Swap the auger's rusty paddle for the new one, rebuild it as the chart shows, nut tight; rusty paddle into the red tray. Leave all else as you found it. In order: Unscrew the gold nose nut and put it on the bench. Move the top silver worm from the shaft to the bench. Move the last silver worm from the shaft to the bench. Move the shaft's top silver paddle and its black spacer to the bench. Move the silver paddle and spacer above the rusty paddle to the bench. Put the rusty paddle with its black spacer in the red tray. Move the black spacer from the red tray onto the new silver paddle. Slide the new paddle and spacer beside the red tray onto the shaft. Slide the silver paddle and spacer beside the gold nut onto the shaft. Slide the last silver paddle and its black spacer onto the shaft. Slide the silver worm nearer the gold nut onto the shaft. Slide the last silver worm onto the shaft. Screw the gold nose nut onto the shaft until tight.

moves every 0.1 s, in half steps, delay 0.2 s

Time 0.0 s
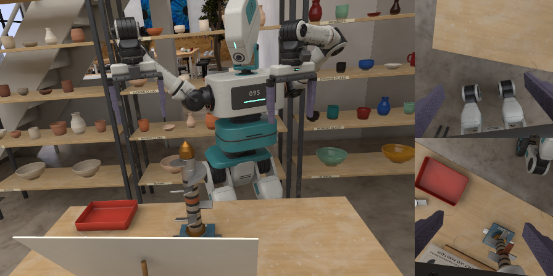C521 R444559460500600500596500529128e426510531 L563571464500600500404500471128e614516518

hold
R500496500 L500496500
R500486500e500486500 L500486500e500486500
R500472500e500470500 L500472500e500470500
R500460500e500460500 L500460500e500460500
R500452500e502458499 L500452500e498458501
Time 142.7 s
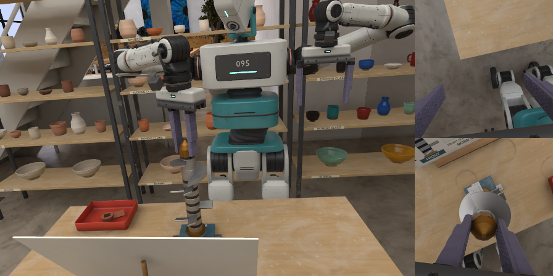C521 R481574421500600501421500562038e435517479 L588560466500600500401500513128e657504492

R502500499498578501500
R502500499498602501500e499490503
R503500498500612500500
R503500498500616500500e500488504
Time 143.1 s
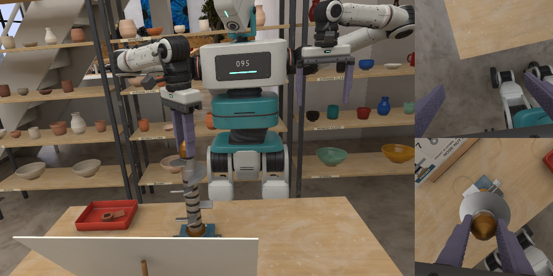C521 R481574421500600500461500592038e435516479 L588560466500600500401500513128e657504492

R503500498498618501500
R503500498498618501500
R502500496500616500500e503492501
R502500496500616500500
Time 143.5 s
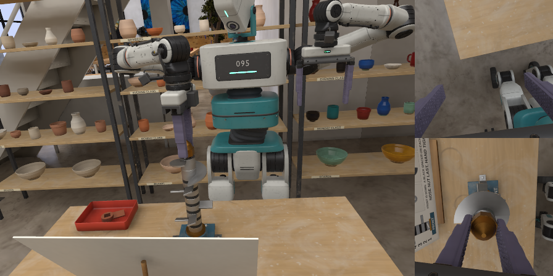C521 R481574421500600500546500589038e435514480 L588560466500600500401500513128e657504492

R502500496498618501500e502486503
R502500496498618501500
R502500496498618501500
R502500496498618501500e504486502
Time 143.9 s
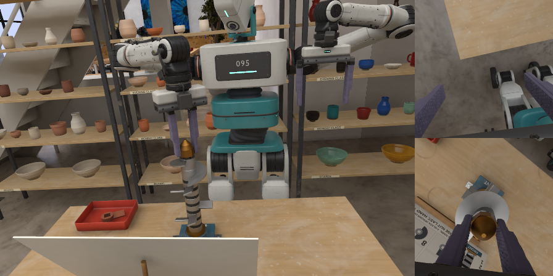C521 R481574421500600500598500520038e435512480 L588560466500600500401500513128e657504492

R501500495498616501500
R500500496500616500500
R500500496500618500500e505486501
R500500496500618500500
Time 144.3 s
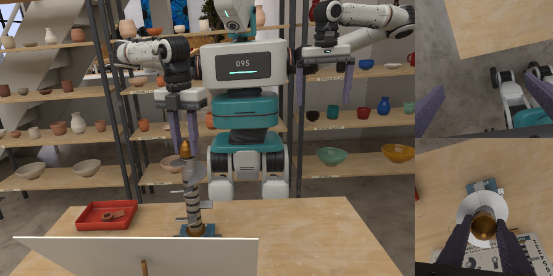C521 R481575421500600500578500437038e435510480 L588560466500600500401500513128e657504492

R500500496500618500500
R501500497500618500500e505484501
R501500497500616500500
R501500497500608500500
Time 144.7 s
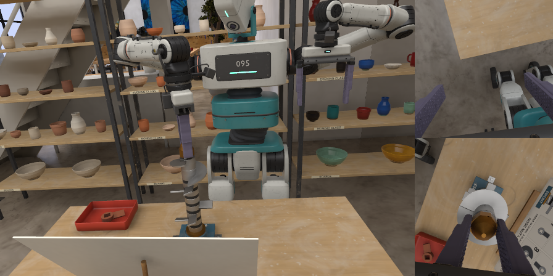C521 R481575421500600500511500401038e436508481 L588560466500600500401500513128e657504492

R499500498500594500513e507484503
R499500498500556500500
R499500498500520500500
hold
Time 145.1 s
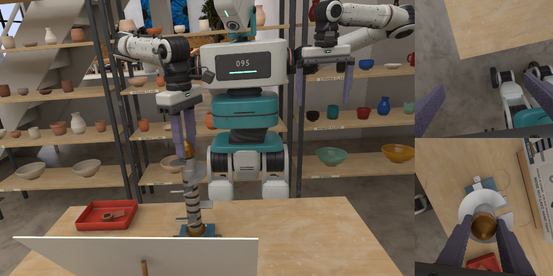C521 R481575421500600500440500420049e437504482 L588560466500600500401500513128e657504492

hold
hold
R501500502501460502500
R501500502501418502500
R500500500500396500500
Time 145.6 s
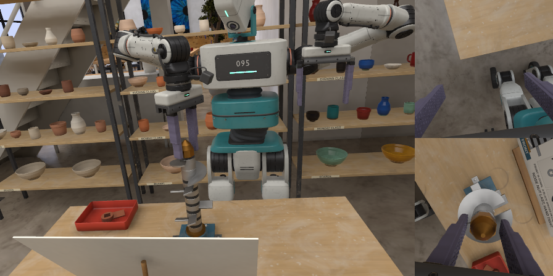C521 R481575421500600500438500421051e437504482 L588560466500600500401500513128e657504492

R499500498500388500500e496512498
R500500500500384500500
R500500500500384500500
R498500501500384500500e498510497
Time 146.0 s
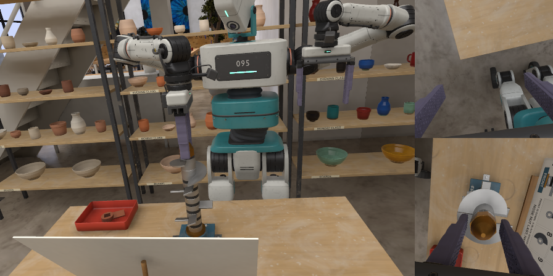C521 R481575421500600500517500402051e436508481 L588560466500600500401500513128e657504492

R500500500500384500500
R502498499500384500500
R500500500501384502500e502506496
R500502500501384502500
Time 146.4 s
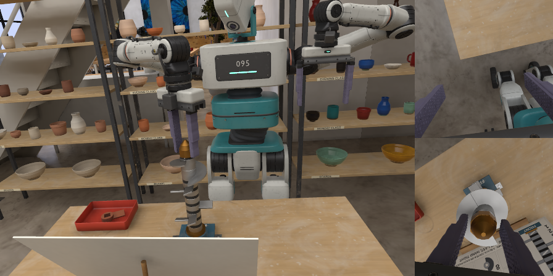C521 R481574421500600499581499442051e435510481 L588560466500600500401500513128e657504492

R500500500500384500500
R500500500500384500500e497508499
R500500500500384500500
R500500500500384500500
